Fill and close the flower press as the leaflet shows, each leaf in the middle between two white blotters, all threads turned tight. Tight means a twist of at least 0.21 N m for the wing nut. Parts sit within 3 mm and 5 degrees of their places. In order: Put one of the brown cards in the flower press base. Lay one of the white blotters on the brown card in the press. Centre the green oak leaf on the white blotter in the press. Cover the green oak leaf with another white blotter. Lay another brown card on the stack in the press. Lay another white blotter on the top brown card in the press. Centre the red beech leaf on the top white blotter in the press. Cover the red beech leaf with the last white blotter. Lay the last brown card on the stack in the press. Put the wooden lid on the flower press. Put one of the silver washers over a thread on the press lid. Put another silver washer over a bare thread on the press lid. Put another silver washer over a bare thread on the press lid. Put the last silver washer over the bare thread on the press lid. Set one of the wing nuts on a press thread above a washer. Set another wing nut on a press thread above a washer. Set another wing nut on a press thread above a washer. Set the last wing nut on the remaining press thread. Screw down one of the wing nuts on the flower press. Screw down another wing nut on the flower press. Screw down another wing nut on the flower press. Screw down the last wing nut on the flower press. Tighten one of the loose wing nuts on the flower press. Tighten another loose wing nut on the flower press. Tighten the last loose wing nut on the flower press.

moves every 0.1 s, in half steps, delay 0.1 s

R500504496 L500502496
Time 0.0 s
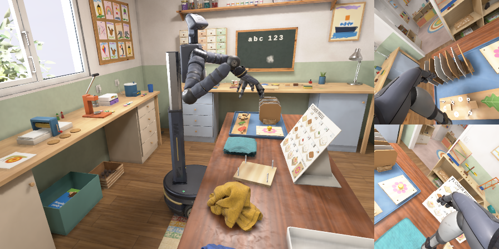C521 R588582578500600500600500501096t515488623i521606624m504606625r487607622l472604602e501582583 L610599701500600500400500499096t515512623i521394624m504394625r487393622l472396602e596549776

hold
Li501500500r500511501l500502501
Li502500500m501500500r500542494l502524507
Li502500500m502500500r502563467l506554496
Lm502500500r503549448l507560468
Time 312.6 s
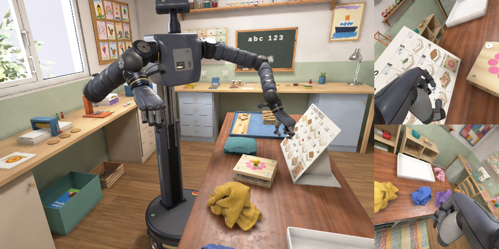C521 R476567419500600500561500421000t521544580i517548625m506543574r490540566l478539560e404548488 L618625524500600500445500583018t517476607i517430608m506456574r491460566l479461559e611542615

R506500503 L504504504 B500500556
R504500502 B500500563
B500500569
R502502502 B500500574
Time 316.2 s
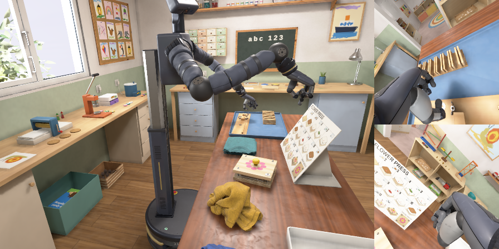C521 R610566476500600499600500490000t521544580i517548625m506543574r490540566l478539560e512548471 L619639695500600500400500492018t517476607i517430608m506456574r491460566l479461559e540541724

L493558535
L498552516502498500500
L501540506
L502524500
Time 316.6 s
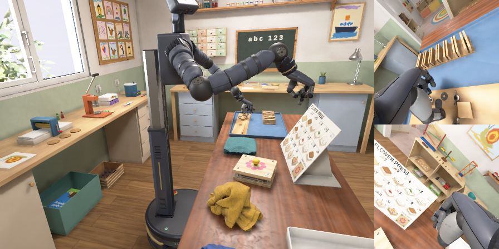C521 R610566477500600499600500490000t521544580i517548625m506543574r490540566l478539560e512548471 L617650702500600500401500488018t517476607i517430608m506456574r491460566l479461559e539547722

hold
hold
hold
hold
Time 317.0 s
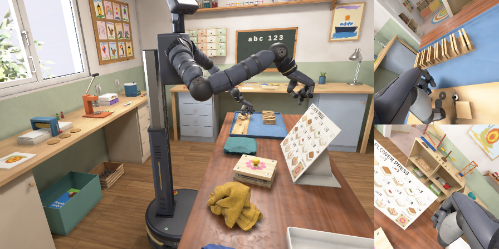C521 R610566477500600499600500490000t521544580i517548625m506543574r490540566l478539560e512548471 L617651702500600500401500488018t517476607i517430608m506456574r491460566l479461559e539549721

hold
hold
L502502496
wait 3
L500516502
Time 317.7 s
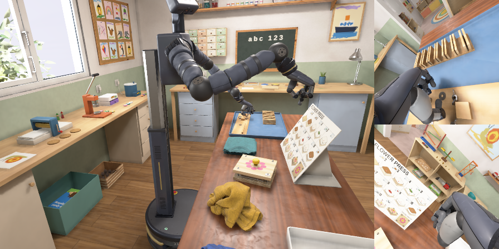C521 R610566477500600499600500490000t521544580i517548625m506543574r490540566l478539560e512548471 L617651702500600500401500488018t517476607i517430608m506456574r491460566l479461559e539549721

L500526504498498502500
L500530502
L502528500500500500500
L502524500
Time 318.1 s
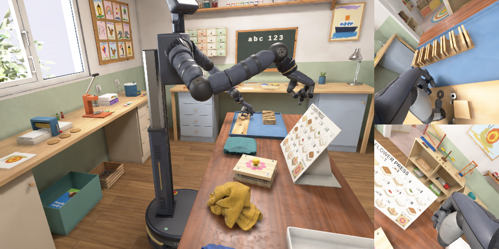C521 R610566477500600499600500490000t521544580i517548625m506543574r490540566l478539560e512548471 L617655702500600499401499487018t517476607i517430608m506456574r491460566l479461559e540551719

L502518500
L502510500
hold
hold
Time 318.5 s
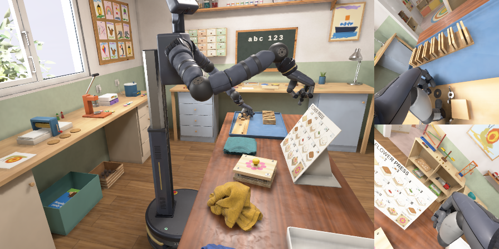C521 R610566476500600499600500490000t521544580i517548625m506543574r490540566l478539560e512548471 L617658702500600500401500488018t517476607i517430607m506456574r491460566l479461559e540554718

hold
Lt501495499i500505500
hold
hold
Lt500498500i500504500
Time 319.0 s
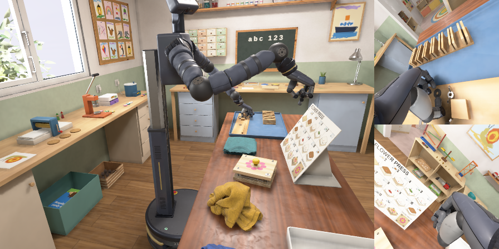C521 R610566476500600499600500490000t521544580i517548625m506543574r490540566l478539560e512548471 L617658702500600500401500488011t518472606i517434607m506457574r491460566l479461559e540554718

Li501504501
Lt500498501i500504501
Lt500497500i500504500
Lt500496500i500505500
Lt500500499i500501499
